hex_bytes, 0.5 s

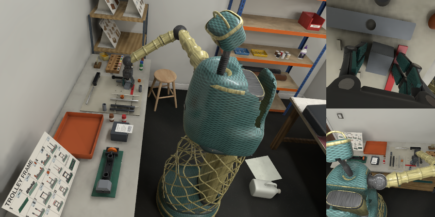R -195 1189 1663, 1 100 -1, 99 -1 -11, 70. Base. Camera 1223, 7 65 75, 99 -10 0

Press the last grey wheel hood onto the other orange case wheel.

7F67FB7F8800800800B54800800800
